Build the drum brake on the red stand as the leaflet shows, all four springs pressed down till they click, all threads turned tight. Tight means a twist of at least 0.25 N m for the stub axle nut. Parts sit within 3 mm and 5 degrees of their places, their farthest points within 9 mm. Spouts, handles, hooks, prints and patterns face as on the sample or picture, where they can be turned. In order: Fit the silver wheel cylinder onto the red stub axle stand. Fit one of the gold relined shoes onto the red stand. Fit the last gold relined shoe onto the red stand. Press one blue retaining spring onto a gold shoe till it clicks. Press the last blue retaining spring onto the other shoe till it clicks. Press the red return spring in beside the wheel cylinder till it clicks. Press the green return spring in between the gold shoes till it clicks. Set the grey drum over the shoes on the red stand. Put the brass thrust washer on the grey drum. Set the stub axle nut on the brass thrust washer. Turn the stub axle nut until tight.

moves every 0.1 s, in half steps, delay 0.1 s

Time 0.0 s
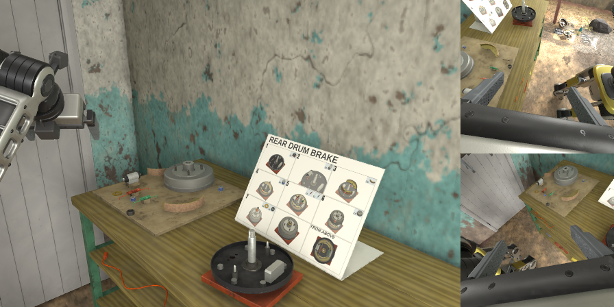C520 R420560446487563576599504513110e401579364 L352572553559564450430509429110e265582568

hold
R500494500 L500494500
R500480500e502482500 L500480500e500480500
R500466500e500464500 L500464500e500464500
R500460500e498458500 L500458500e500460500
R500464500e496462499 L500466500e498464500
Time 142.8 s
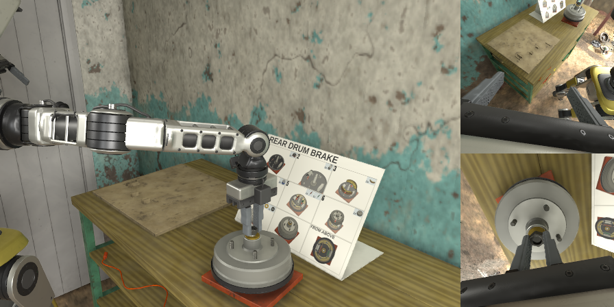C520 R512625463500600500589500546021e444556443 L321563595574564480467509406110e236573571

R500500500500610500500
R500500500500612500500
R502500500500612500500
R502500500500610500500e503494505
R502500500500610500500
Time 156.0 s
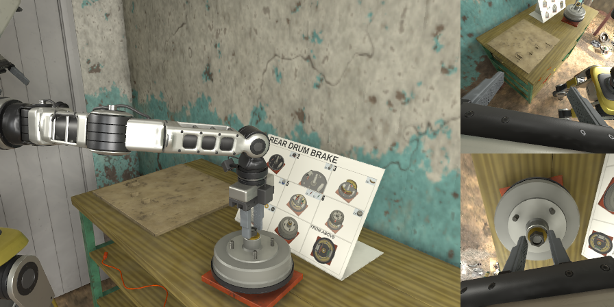C520 R512625463500600500560500580036e444558443 L321563595574564480467509406110e236573571

R500500500500500500493
hold
R500500500500502500493
hold
R500500500500500500493
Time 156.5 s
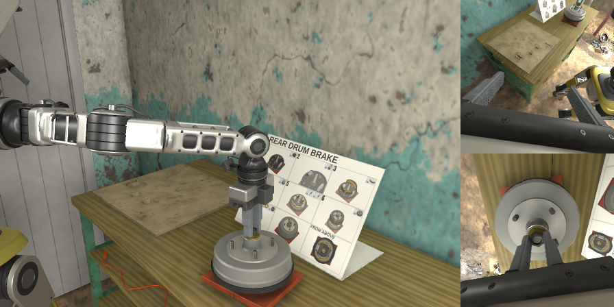C520 R512625463500600500561500579022e444558443 L321563595574564480467509406110e236573571

hold
R500500500500500500493
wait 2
R500500500500546500500e502502500
R500500500500592500500
R500500500500610500500
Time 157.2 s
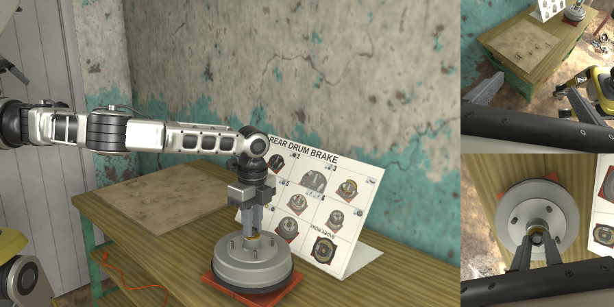C520 R512625463500600500584500555022e444557443 L321563595574564480467509406110e236573571

R500500500500612500500e502494502
R500500500500612500500
R500500500500610500500
R502500500500610500500
R502500500500612500500e503492505
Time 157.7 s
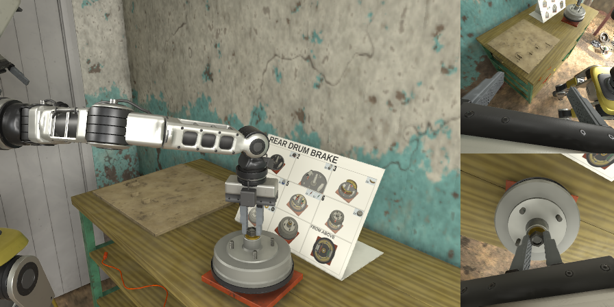C520 R512625463500600500589500455022e444554444 L321563595574564480467509406110e236573571

R502500500500612500500
R502500500500610500500
R502500500500610500500
R502500500500612500500e503490507
R502498498500612500500
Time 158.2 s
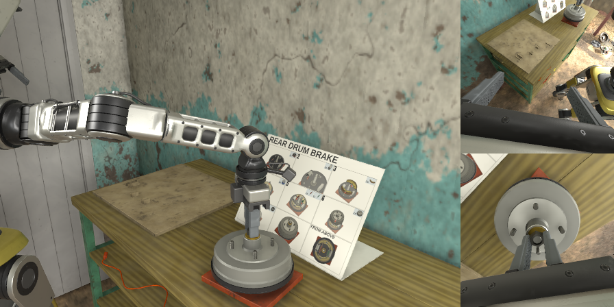C520 R512625463500600500506500400022e445551445 L321563595574564480468509406110e236573571

R502498498500612500500
R502498498500610500500e501488506
R502498498500610500500
R502498498500612500500
R502498498500612500500
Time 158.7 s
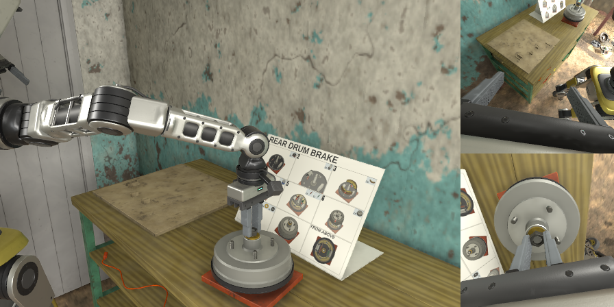C520 R512625463500600500417500445022e446547448 L321563595574564480467509406110e236573571

R502498498500612500500e502486511
R502498498500612500500
R500498498500612500500
R500498498500612500500
R500498498500610500500e503484513
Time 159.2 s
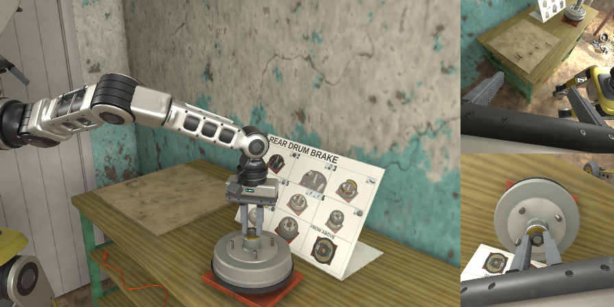C520 R512625463500600500411500545022e447542452 L321563595574564480467509406110e236573571

R500498498500606500500
R500498498500588500500
R500498498500562500500
R500498498500534500500
hold
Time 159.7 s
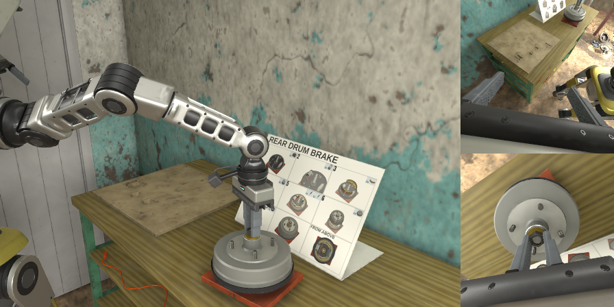C520 R512626463500600500460500592022e448539455 L321563595574564480467509406110e236573571

hold
R500498498500498500514
hold
hold
hold
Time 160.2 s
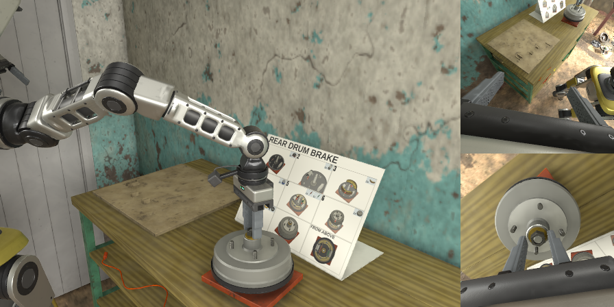C520 R513625463500600500461500592036e448539455 L321563595574564480467509406110e236573571

R500500502500492500500
R500500502500456500500e496510489
R500500502500416500500
R500500500500396500500
R500500500500394500500e496520481
